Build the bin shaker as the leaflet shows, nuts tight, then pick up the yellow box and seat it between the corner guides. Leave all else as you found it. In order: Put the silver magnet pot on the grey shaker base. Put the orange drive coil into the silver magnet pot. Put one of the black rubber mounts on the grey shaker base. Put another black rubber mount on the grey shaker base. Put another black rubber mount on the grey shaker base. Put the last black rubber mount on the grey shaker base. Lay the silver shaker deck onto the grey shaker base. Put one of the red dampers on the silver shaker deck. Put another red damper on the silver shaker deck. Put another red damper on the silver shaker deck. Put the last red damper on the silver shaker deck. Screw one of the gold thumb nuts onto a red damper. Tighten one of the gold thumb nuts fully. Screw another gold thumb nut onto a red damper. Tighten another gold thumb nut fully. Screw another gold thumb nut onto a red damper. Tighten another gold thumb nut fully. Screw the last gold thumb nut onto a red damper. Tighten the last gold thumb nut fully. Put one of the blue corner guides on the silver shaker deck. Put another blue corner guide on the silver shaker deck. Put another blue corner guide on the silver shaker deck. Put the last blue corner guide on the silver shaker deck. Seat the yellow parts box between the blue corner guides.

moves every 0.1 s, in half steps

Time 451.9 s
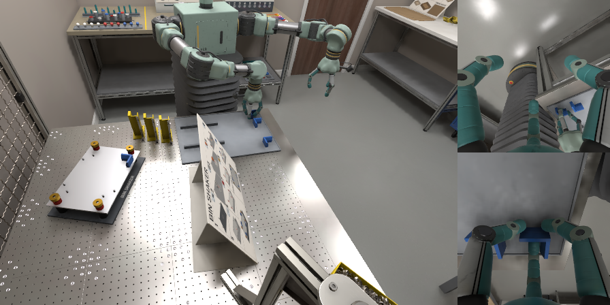C544 R536682515500600500527500596025t500480647i518510647m482510646e475606484 L618644523501600500518500402093t500555646i547473647m453473647e617601592

Rt500505500i495497500m504498500
Rt500501500i499499500
Rt500505497i494497496m507496496
Rt500509495i488494493m514492492
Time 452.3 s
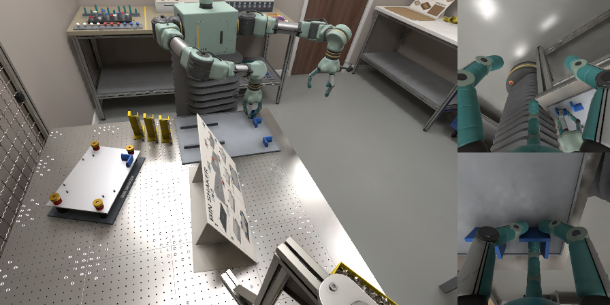C544 R536682515500600500527500596017t500483646i515508646m486509647e475606484 L618644523501600500518500402093t500555646i547473647m453473647e617601592

Rt500511494i485493491m517490490
Rt500509496i488496494
Ri491500497m517488490
Ri492503498m516489490
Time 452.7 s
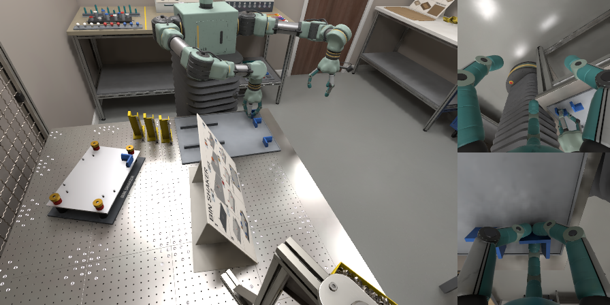C544 R536682515500600500527500596009t500488644i509502642m487509646e475606484 L618644523501600500518500402093t500555646i547473647m453473647e617601592

Ri492504498m515489491
Ri491505498m515488491
Rm515488490
hold
